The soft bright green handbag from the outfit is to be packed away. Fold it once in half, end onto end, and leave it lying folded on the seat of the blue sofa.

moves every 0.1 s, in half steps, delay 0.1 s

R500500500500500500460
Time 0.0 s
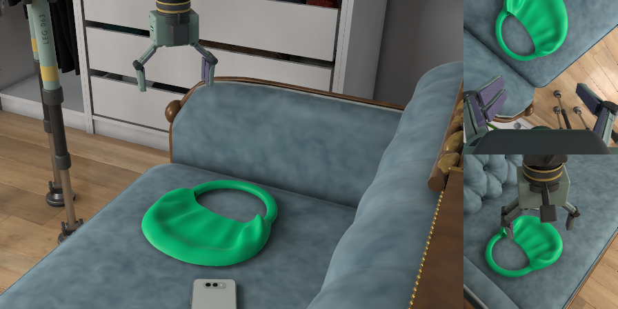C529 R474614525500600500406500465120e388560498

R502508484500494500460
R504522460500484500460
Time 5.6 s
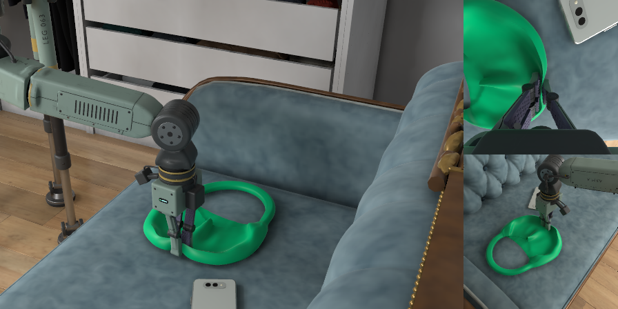C529 R479671471500600500451500413003e394594497

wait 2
R499486499
R497466497
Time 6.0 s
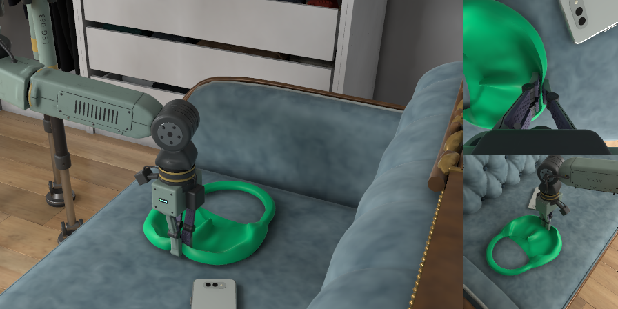C529 R479671471500600500451500413003e394594497

R499438496
R501420499
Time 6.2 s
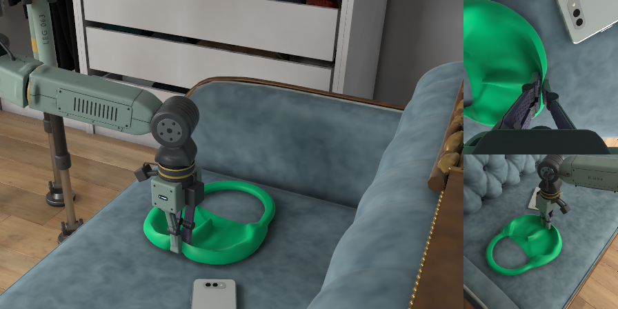C529 R479666471500600500451500413003e393590496

R504410504
R507414513
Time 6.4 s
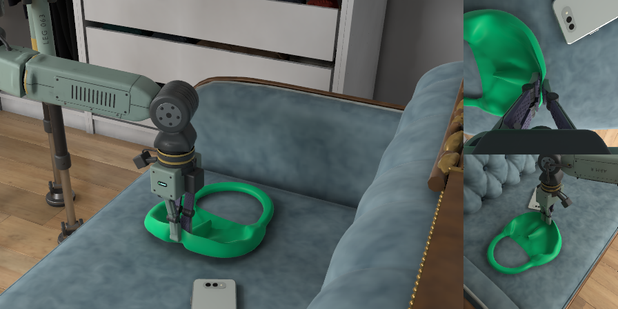C529 R479660471500600500451500413003e392588496

R516428529
R524446543
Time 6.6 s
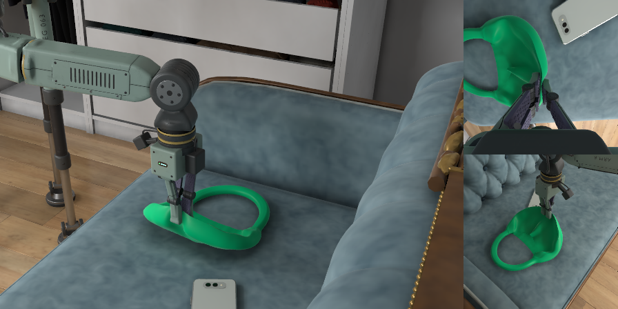C529 R480649473500600500451500413003e393582496

R526472547
R523486542
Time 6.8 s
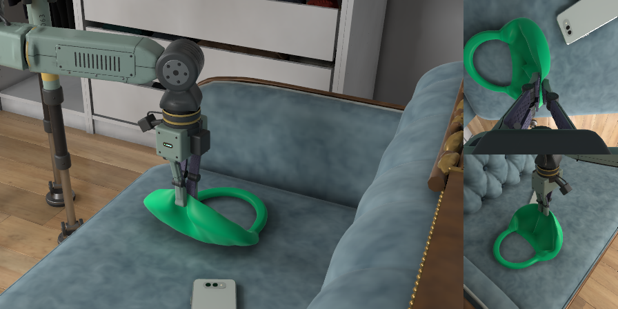C529 R483644478500600500451500413003e394580497

R515496524
R507498510
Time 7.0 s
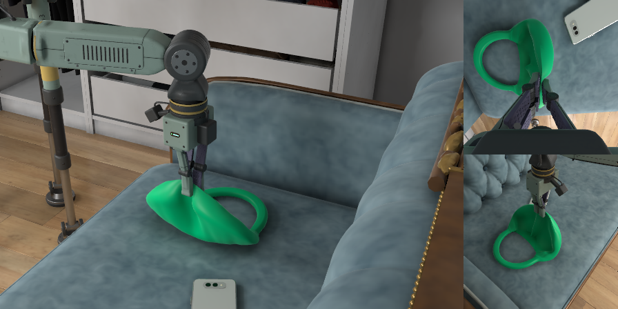C529 R485643482500600500451500413003e396579497

hold
hold
